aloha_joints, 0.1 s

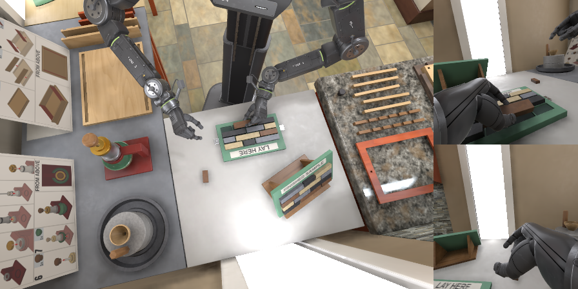R joints 43 50 -78 105 -8 -3 114, 479 -37 184, -1 81 -59, 93 23 30, 19, tips 12 17 104, 13 62 105, 5 37 62, -9 34 56, -18 33 50. L joints -14 38 -55 111 -67 -53 137, 337 107 44, 53 -43 -73, -83 -45 -34, 9, tips 13 -25 104, 13 -54 105, 6 -37 53, -8 -34 48, -18 -34 44. Torso joints 923. Base. Camera 718 96 938, -27 -8 -96, -29 96 0
[-0.244, 0.663, -0.968, 1.941, -1.170, -0.917, 2.383, 0.11, 0.013, -0.025, 0.104, 0.013, -0.054, 0.105, 0.006, -0.037, 0.053, -0.008, -0.034, 0.048, -0.018, -0.034, 0.044, 0.753, 0.871, -1.368, 1.835, -0.137, -0.047, 1.998, 0.24, 0.012, 0.017, 0.104, 0.013, 0.062, 0.105, 0.005, 0.037, 0.062, -0.009, 0.034, 0.056, -0.018, 0.033, 0.050, 0.923, 0.000, 0.000, 0.000]

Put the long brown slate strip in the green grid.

[-0.239, 0.641, -0.974, 1.888, -1.217, -0.907, 2.427, 0.00, 0.014, -0.035, 0.101, 0.014, -0.045, 0.102, 0.006, -0.037, 0.053, -0.008, -0.034, 0.049, -0.018, -0.034, 0.044, 0.658, 0.794, -1.272, 1.895, -0.121, -0.390, 1.972, 0.24, 0.012, 0.017, 0.104, 0.012, 0.062, 0.106, 0.005, 0.037, 0.062, -0.009, 0.033, 0.056, -0.018, 0.033, 0.049, 0.923, 0.000, 0.000, 0.000]
